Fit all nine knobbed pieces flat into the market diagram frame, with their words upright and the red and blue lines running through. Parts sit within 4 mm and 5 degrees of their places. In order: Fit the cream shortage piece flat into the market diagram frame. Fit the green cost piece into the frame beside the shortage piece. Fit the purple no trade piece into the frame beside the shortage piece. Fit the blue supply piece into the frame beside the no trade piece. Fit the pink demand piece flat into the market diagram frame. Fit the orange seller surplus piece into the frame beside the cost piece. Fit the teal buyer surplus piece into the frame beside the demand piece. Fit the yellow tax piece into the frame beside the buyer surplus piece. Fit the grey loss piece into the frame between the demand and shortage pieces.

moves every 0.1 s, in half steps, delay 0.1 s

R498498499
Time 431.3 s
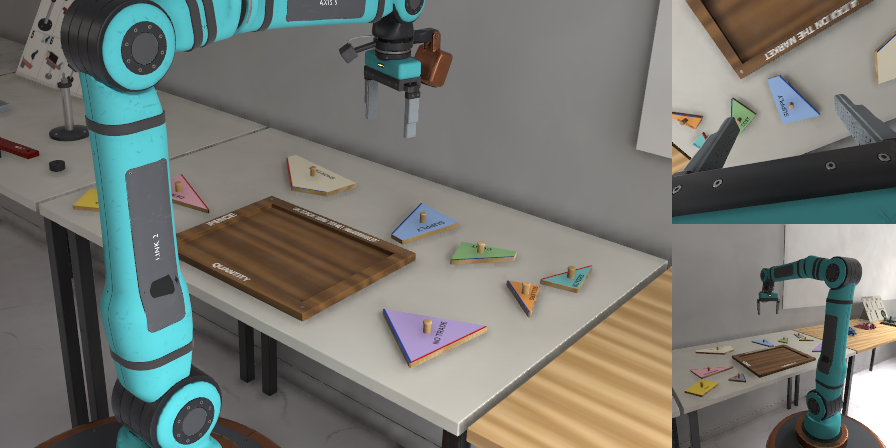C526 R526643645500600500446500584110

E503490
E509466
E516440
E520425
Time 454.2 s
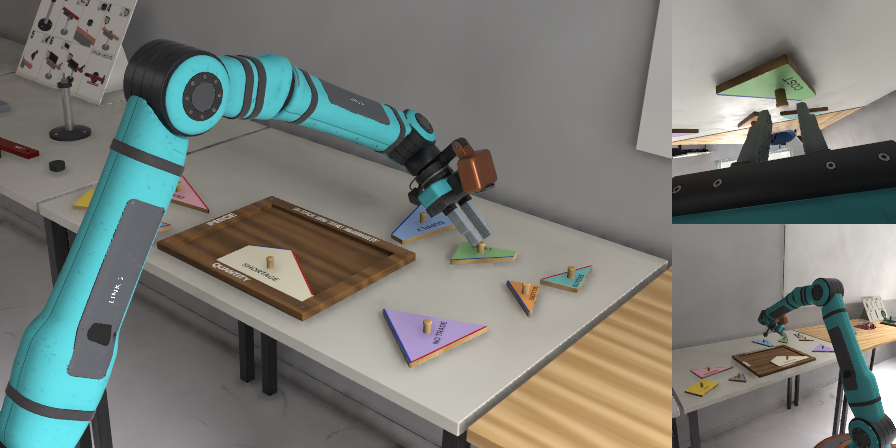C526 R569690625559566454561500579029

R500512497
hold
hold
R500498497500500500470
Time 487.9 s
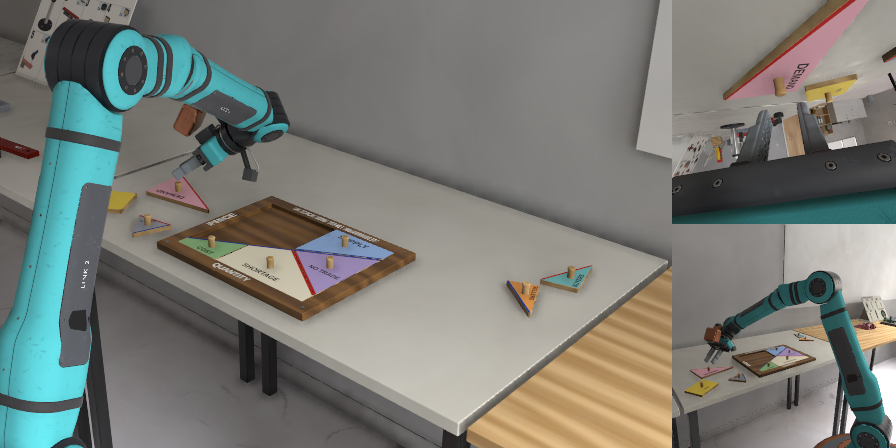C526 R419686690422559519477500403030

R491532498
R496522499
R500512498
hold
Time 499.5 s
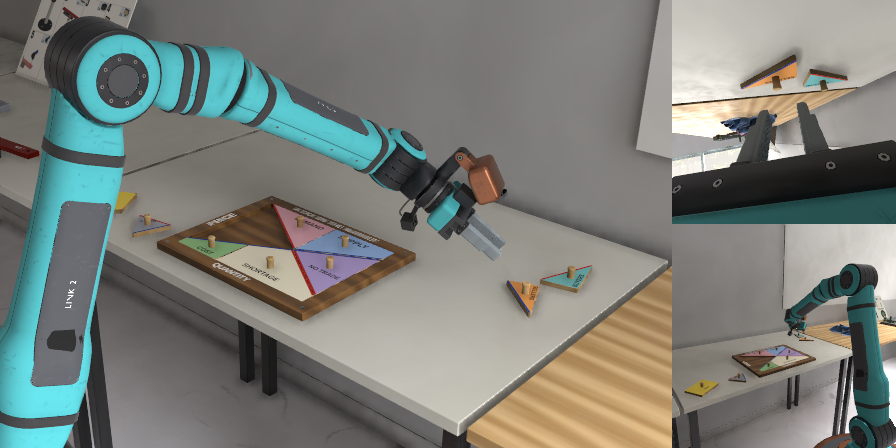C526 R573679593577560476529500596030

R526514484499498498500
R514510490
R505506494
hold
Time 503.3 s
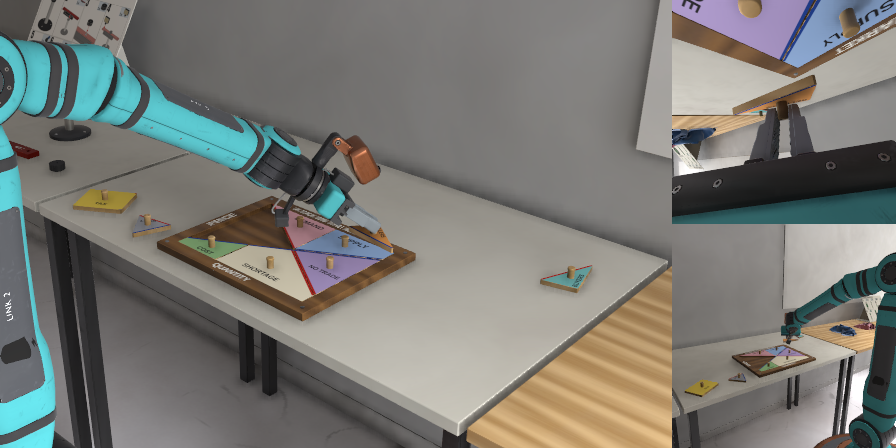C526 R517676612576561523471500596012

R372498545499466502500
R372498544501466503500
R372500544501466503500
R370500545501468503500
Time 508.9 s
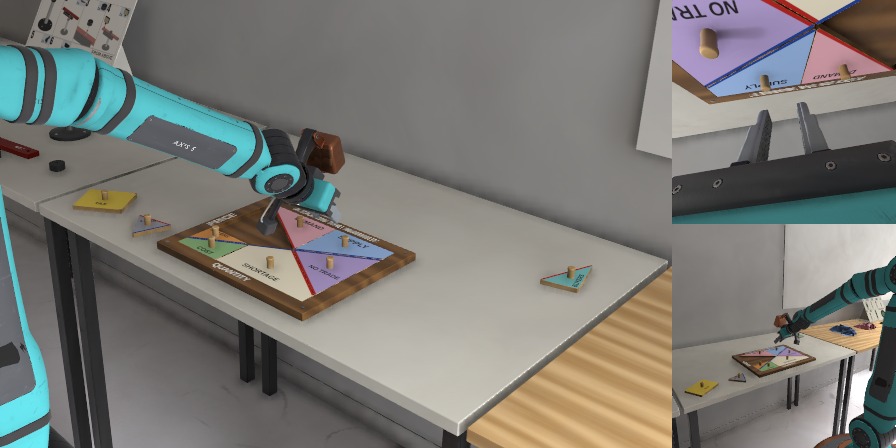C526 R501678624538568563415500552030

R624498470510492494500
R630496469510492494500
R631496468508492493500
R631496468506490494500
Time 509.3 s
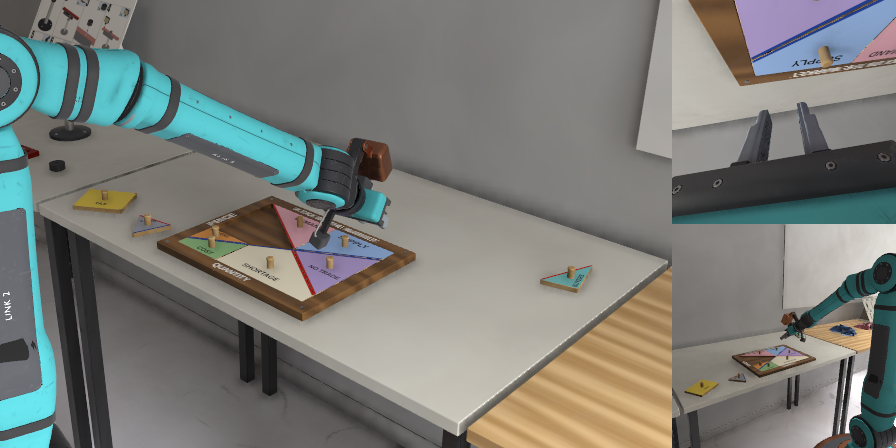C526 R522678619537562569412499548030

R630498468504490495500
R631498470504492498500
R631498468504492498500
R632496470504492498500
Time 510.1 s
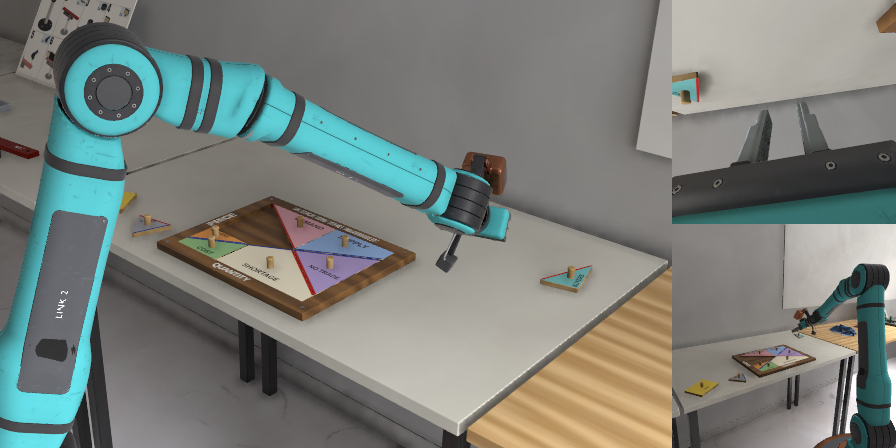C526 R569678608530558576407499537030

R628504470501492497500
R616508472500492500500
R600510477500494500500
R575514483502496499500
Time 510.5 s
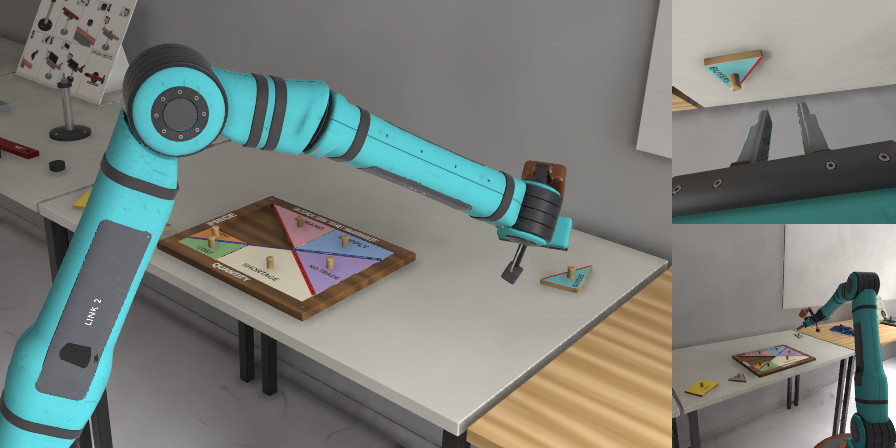C526 R592679603526558577405500532030

R555516488501498497500
R531514492
R514510498
R504504499500500500500
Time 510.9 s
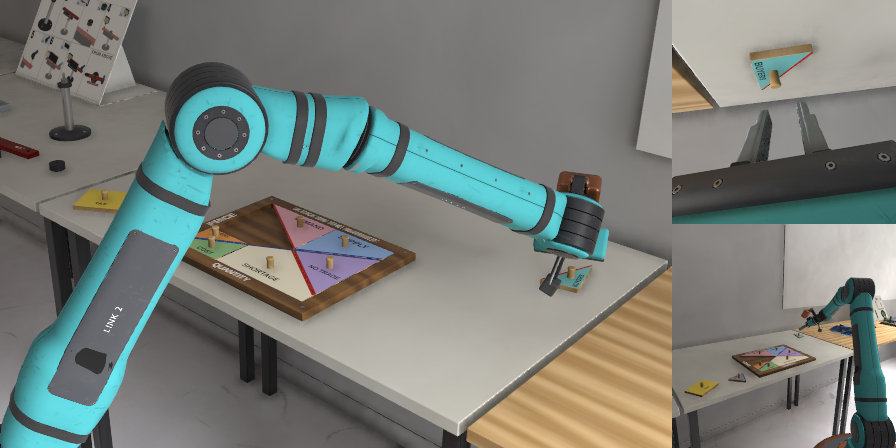C526 R604682600524557578405500530030

hold
hold
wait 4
R497496503
hold
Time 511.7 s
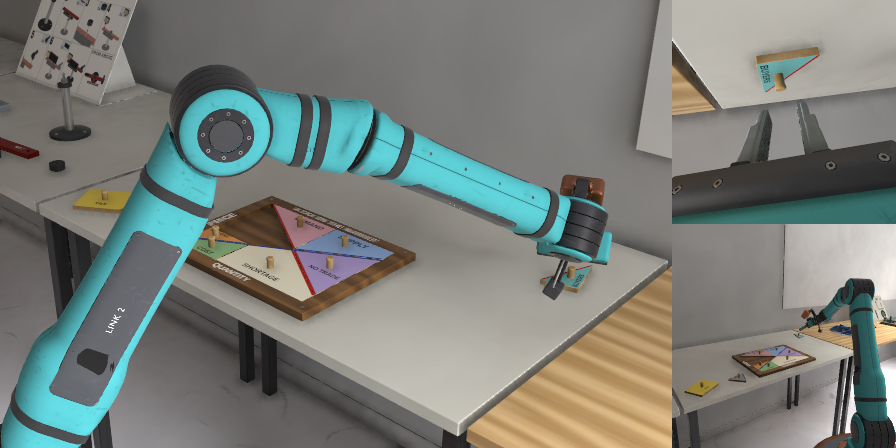C526 R604683600524557578405500530030

hold
hold
R501512510
R505526522500498500500
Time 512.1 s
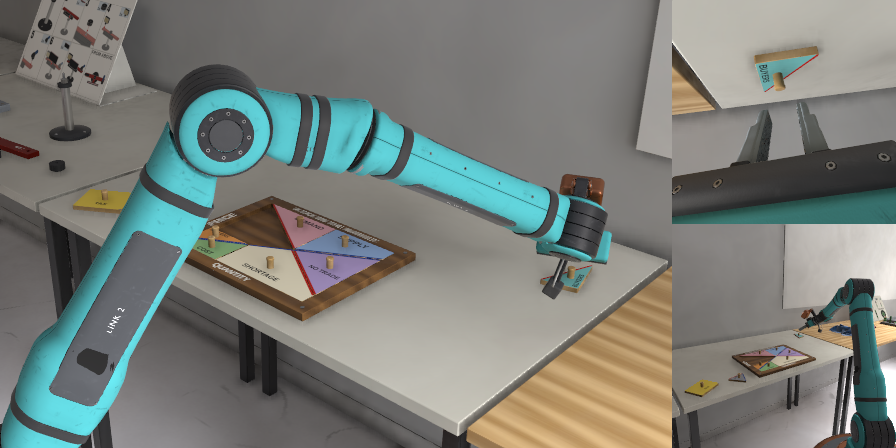C526 R604683601524557578405500530030

R503538524
R501540516
R498532507
R499522502
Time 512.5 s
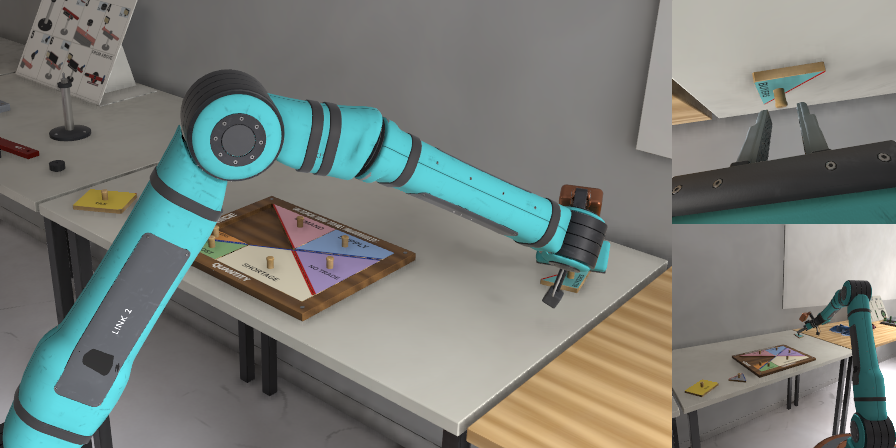C526 R605690604524557578404500529030

R499510502
R498504501
hold
R498498501499500498470
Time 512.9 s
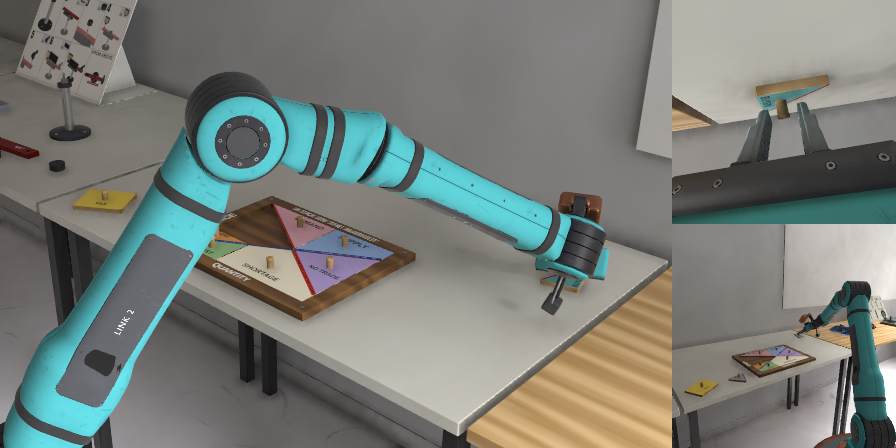C526 R605692604524557578404500529030

R498498501
hold
hold
R498494501
R494478502
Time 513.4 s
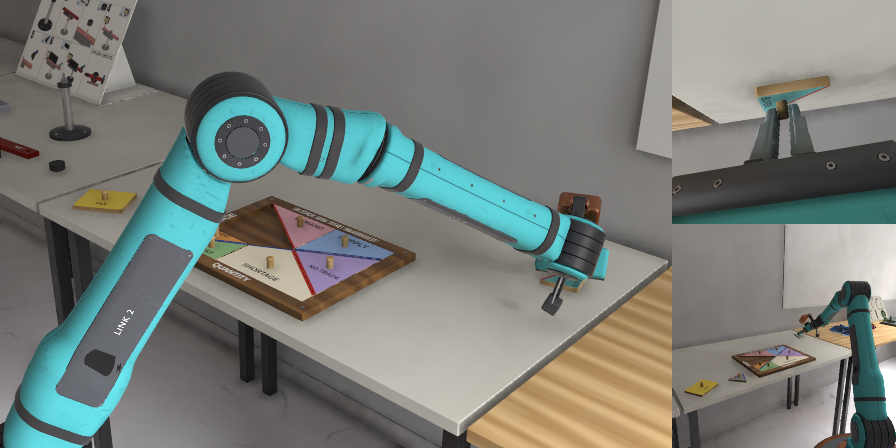C526 R605692604524557578404500529012

R489456503500504500500
R472430511500510500500
R453418519500518500500
R425428529500528500500
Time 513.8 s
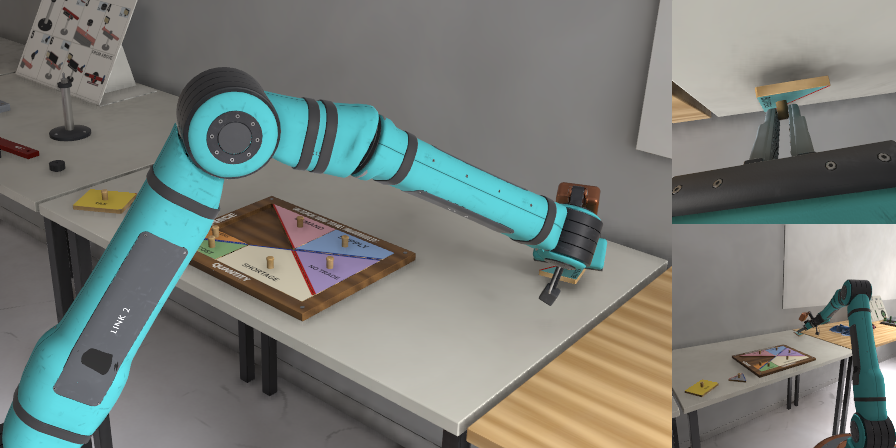C526 R604686605526557578405500531012

R403448537500536500500
R386470545496542502500
R382484546495544503500
R390492542491542505500
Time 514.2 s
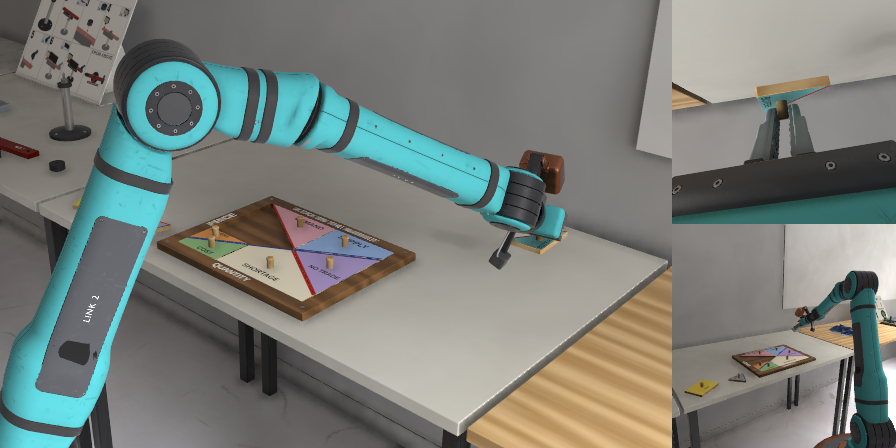C526 R589676611540558571413500549012

R402494536488536508500
R420492531489530508500
R437490525491524508500
R447492522493520507500
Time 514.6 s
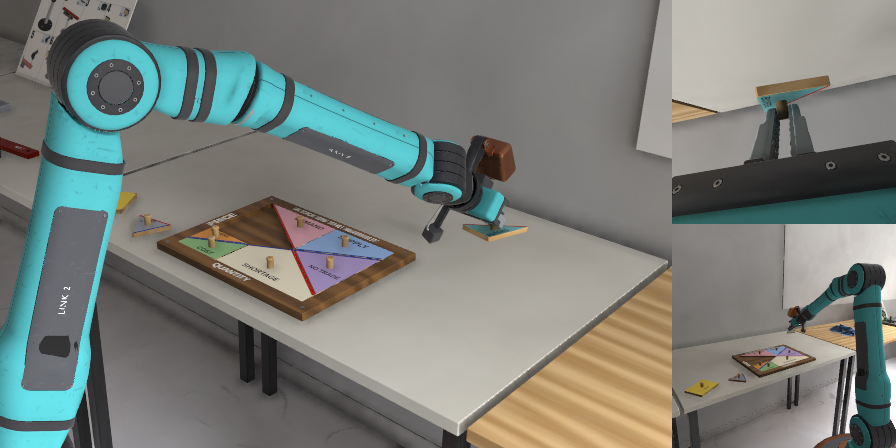C526 R571676618553564556427500568012

R451494518493518507500
R450494518493518507500
R449494518496520507500
R446496520499520504500
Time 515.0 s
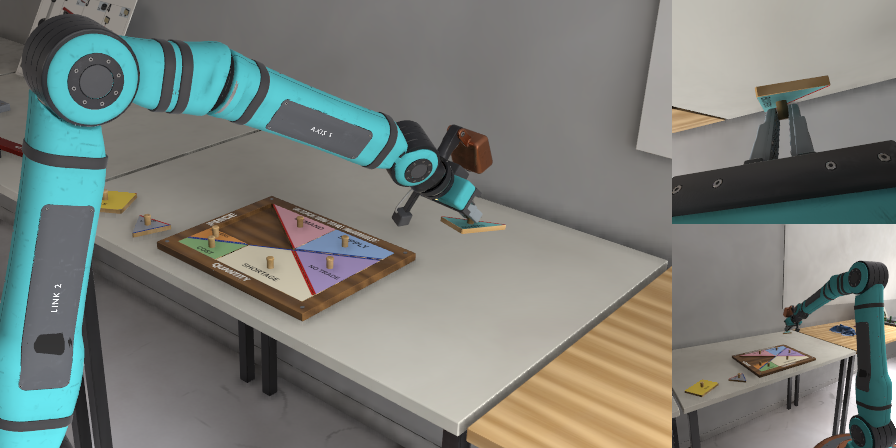C526 R562675621556568547435501576012

R445498520500520500500
R448498519502520497500
R449498518503520495500
R451500516504518493500
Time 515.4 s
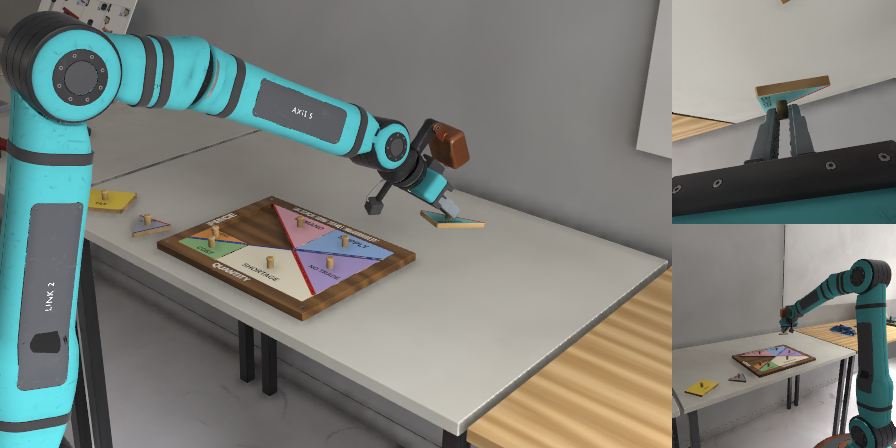C526 R553675625561569540445500584012

R453500516504518493500
R452502516505518491500
R447502519505520491500
R432502524505526489500
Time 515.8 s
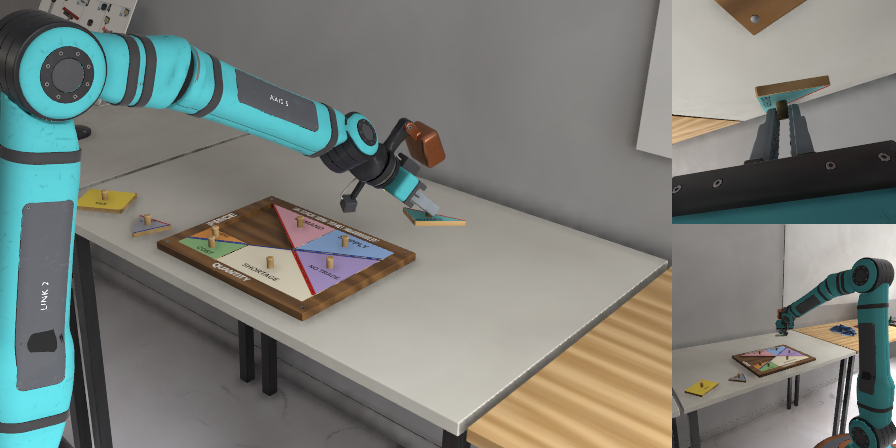C526 R544675628568565534455500589012

R417502532504532486500
R399500538503538488500
R389500543503542491500
R381498544502546494500
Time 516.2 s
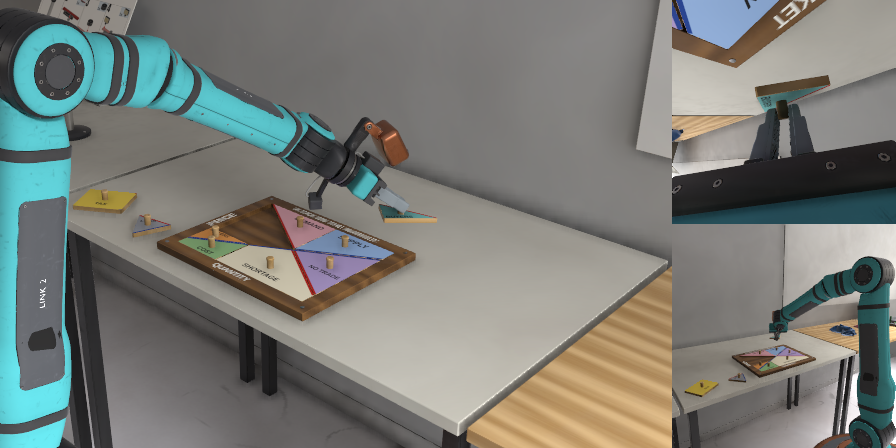C526 R531676633577560522472501596012

R377498546500548498500
R376498546500548500500
R376498546500548502500
R376500545500548502500
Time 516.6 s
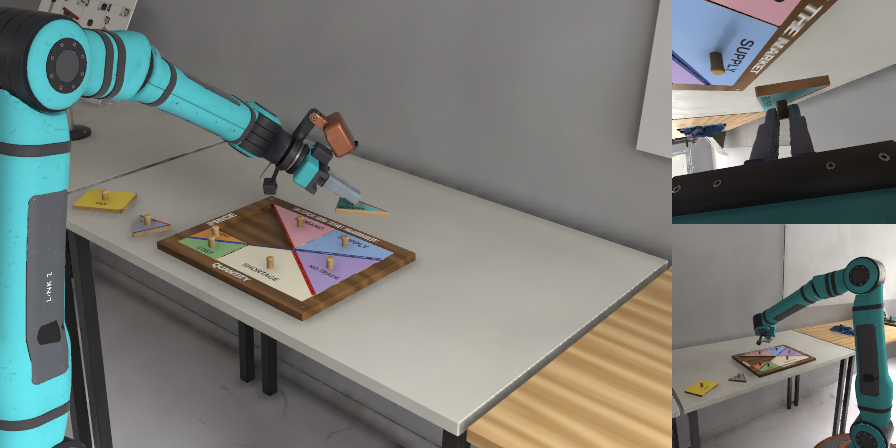C526 R509676642582557501499500600012

R377500546500548502500
R377502545498548502500
R378506544498546502500
R391522539499542502500
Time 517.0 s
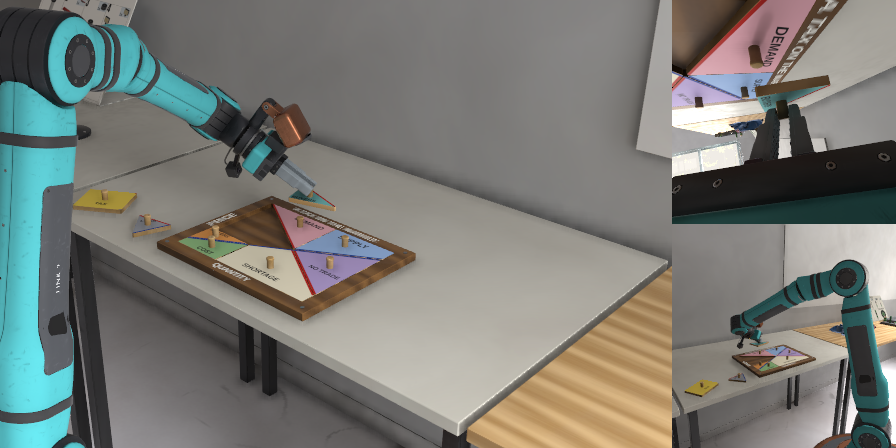C526 R488676650579557478527499596012

R408536533499536503500
R437544521499526503500
R461546512499516503500
R481536503
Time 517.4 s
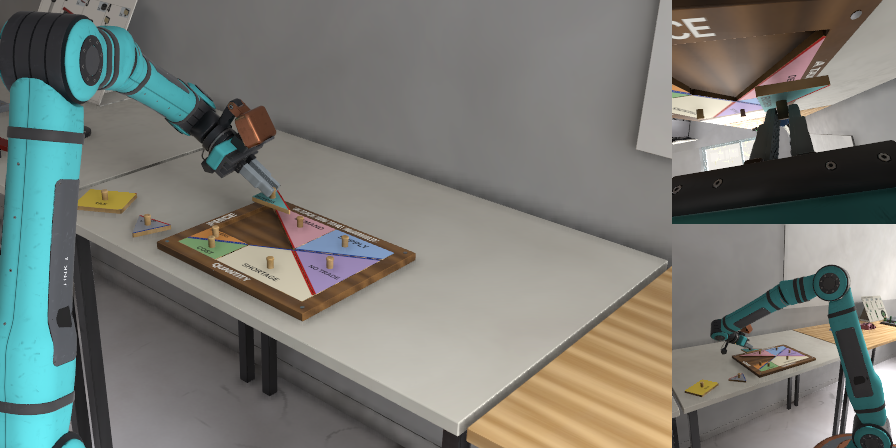C526 R471681657573557461548500588012

R491524500501504502500
hold
hold
hold
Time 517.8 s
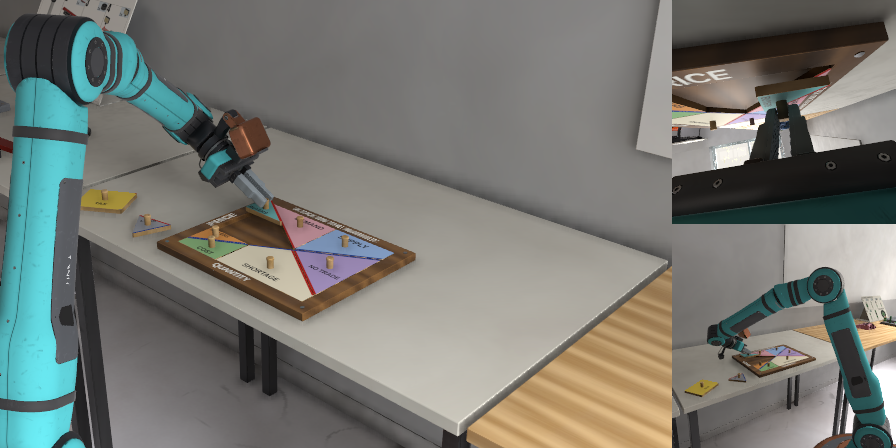C526 R468687657571557458551500586012

hold
hold
hold
R502498496
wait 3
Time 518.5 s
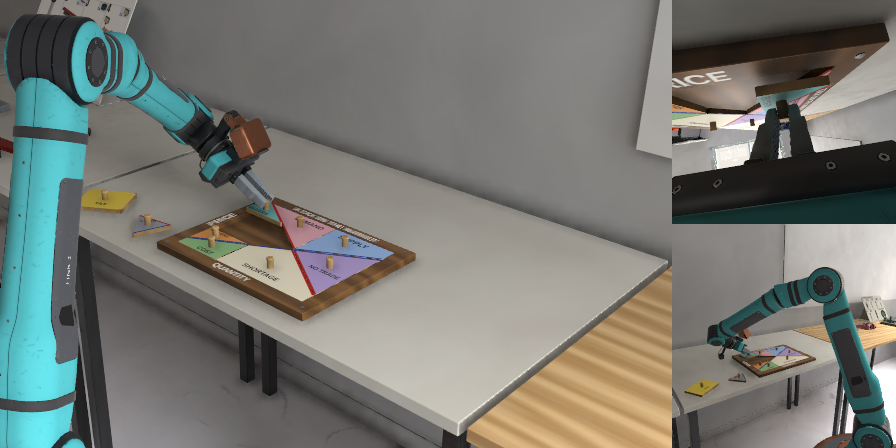C526 R469687657570558458551500586012

hold
R499500498
R501502497499500498500
R501506497
R500508496
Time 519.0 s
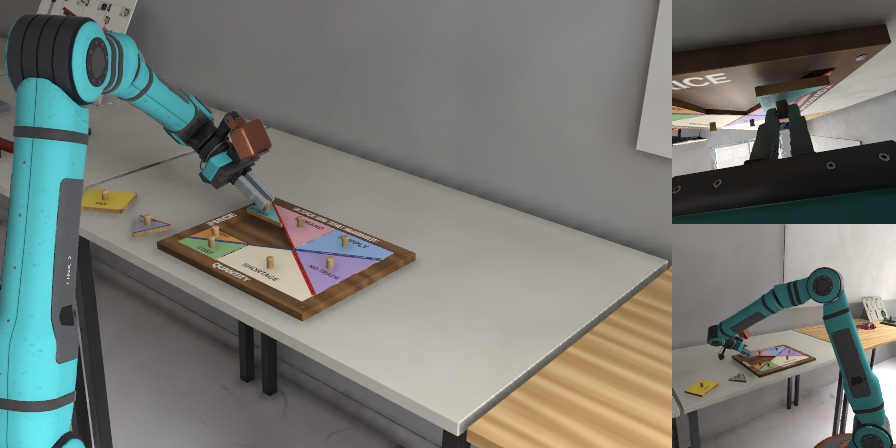C526 R469687657571557458551500586012

R499510498
R499508503
R501508506
R500506507
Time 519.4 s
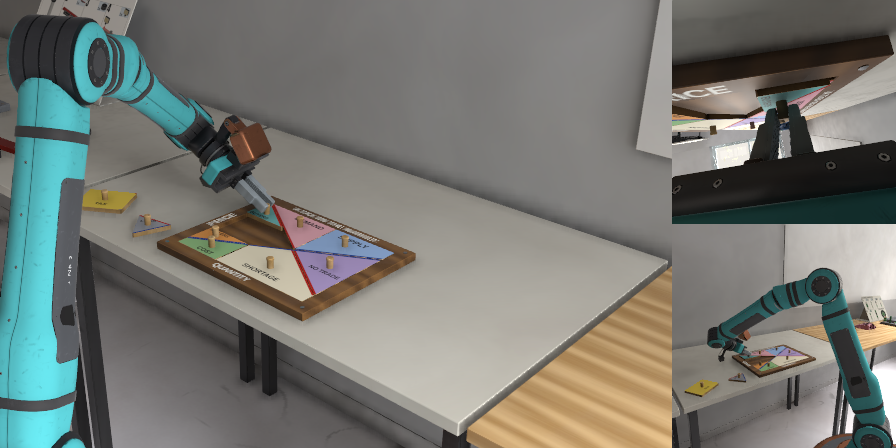C526 R469689658571557458551500586012

R500504504
R499502503
R500500500500500500518
hold
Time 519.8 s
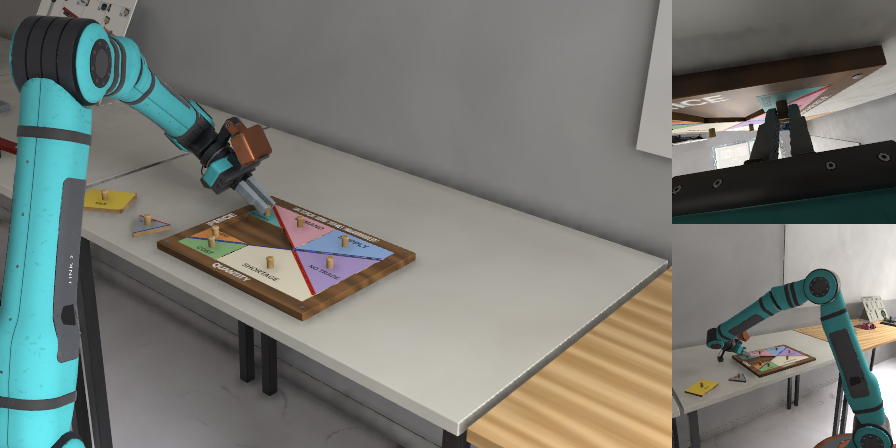C526 R469691659571557458551500586012

hold
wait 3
R496478498502498499500
R490456499502494499500
R472434503500484500500
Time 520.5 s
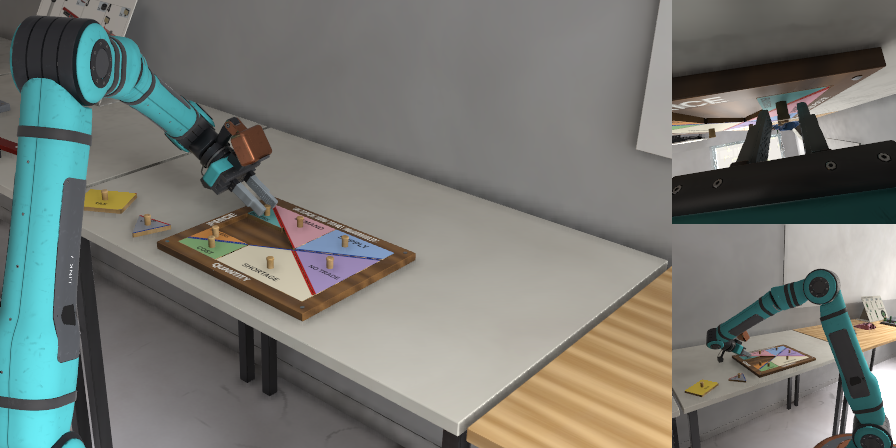C526 R469690659571557458551500586030

R453428506501472502500
R437442509501462502500
R426464511501456502500
R421484513500454500500
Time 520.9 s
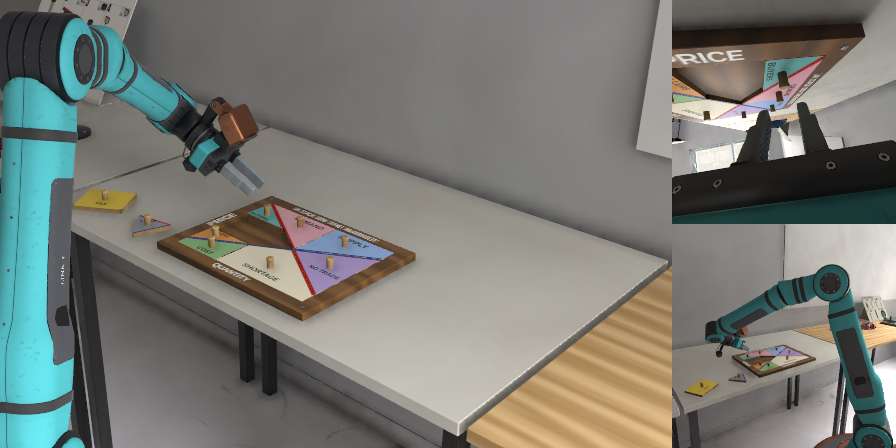C526 R462679660576557469538500593030

R418492514500454500500
R419496512500454500500
R419498513500452502500
R419498513502452502500
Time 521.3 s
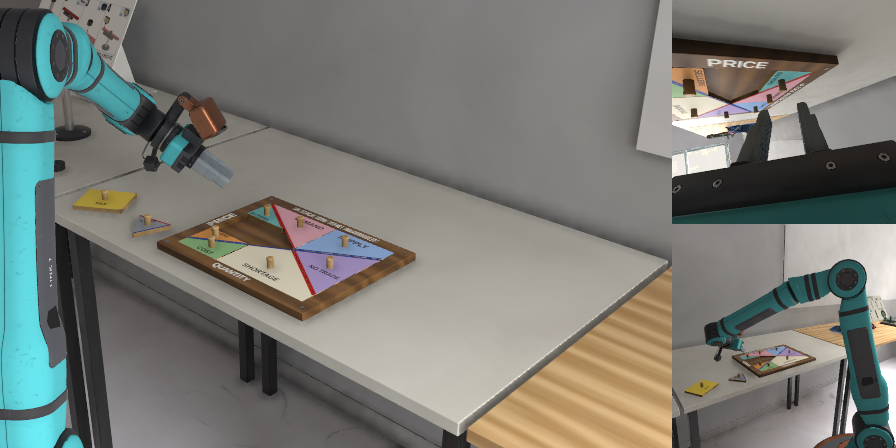C526 R448678663582557491511501599030

R420498513502452502500
R419498513502452502500
R418498513500452502500
R418496515500452502500
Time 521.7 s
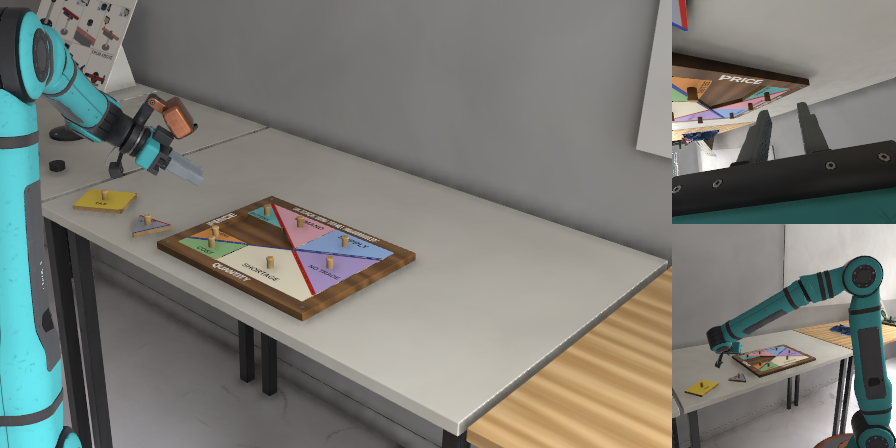C526 R434678666580558515482500598030

R418498513499452502500
R419496514501452503500
R418498513501452503500
R418496514501452503500
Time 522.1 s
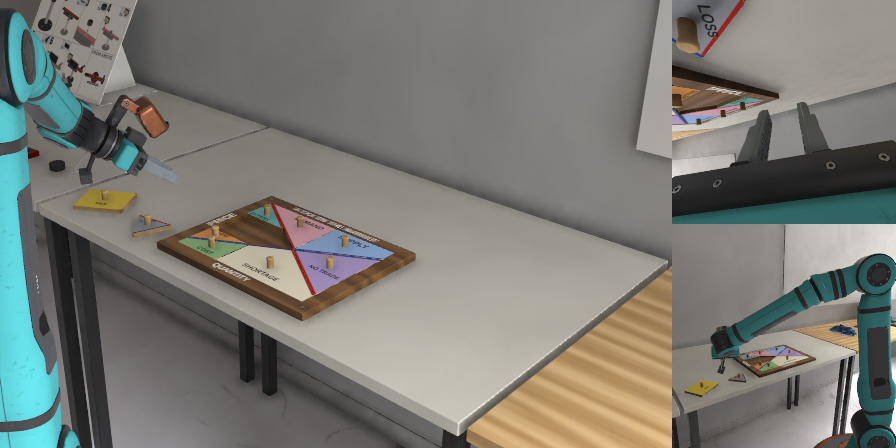C526 R419678668573558537454501589030

R419498514501452503500
R418498515500452503500
R417500512500452503500
R418500513499452501500
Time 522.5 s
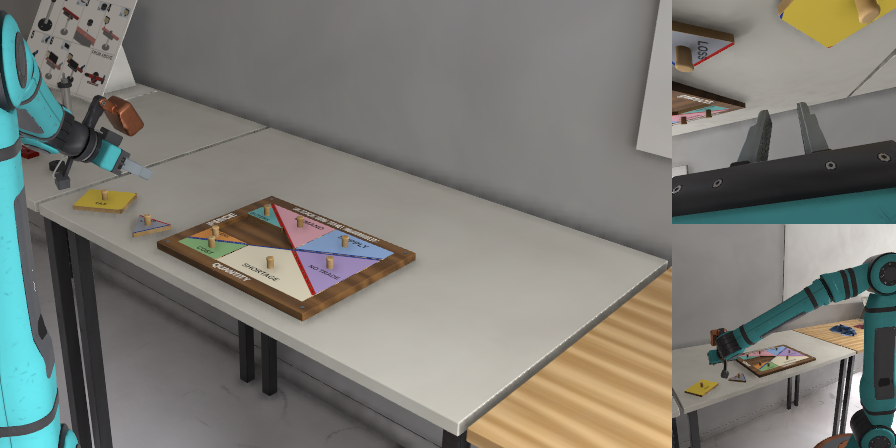C526 R405678671558559556431500572030

R420502513499452501500
R426508512500458503500
R436512511499462503500
R449514508501470502500
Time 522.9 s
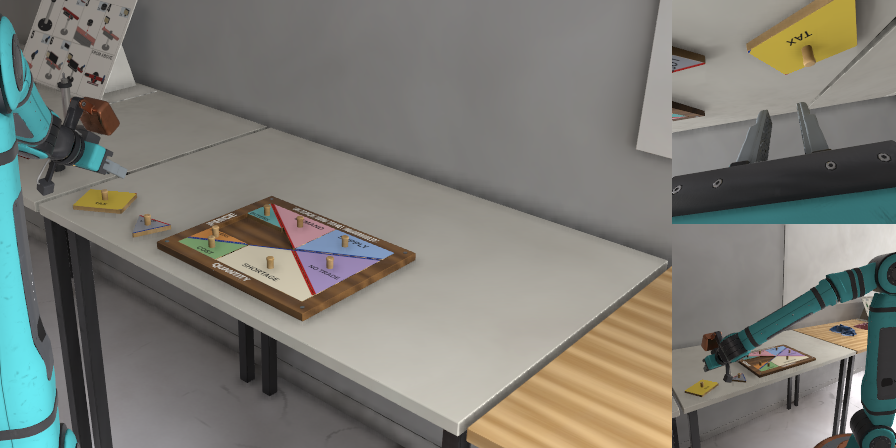C526 R390679674540560569413501550030

R462516506501478502500
R477516502501486502500
R487512501500492500500
R494506500500496500500
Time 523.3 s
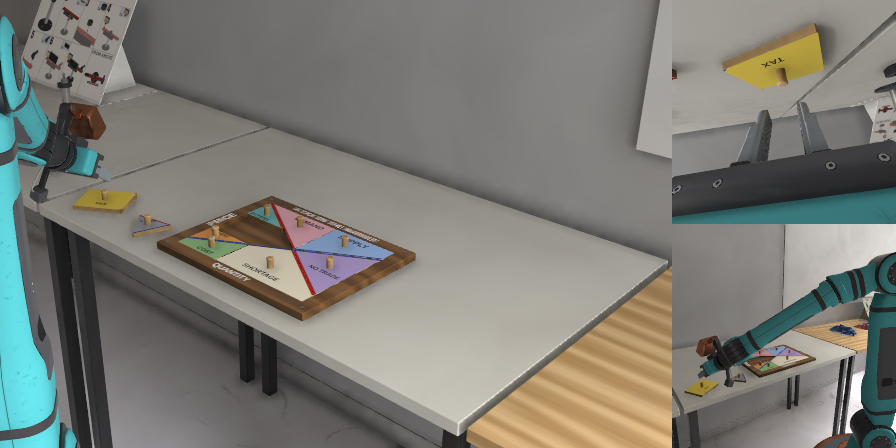C526 R383682675529560575407500536030

hold
hold
hold
R505512509
R509526518
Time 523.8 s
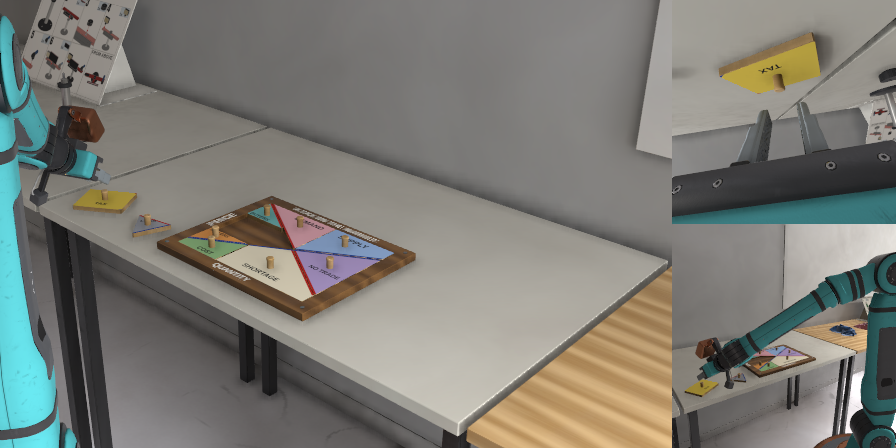C526 R382683675528560575406500535030

R510538520
R505538513
R502532506
R501522502
